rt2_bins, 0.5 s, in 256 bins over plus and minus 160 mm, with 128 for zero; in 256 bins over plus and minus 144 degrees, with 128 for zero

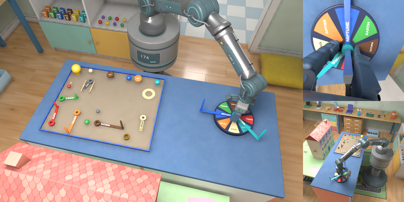R 496 541 47, -10 2 -99, -96 24 11, 40. Base. Camera 1153 264 1009, -54 -14 -83, -22 97 -1

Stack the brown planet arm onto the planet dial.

0 126 129 131 128 128 128 143 128 128 128
